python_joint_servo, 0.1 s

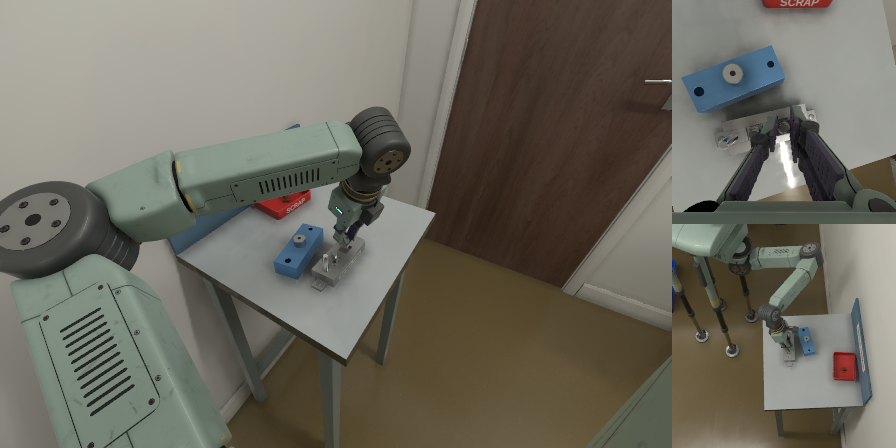R joints -19 108 76 117 90 96 -114, 614 -291 71, 38 -4 -92, 23 -96 13, 15. Torso joints 520. Base. Camera 230 -44 461, 67 -40 -63, -51 -86 0
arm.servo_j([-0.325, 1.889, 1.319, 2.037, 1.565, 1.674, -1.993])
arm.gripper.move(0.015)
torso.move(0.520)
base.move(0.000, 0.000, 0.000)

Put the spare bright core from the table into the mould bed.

arm.servo_j([-0.322, 1.888, 1.324, 2.039, 1.568, 1.672, -1.997])
arm.gripper.move(0.009)
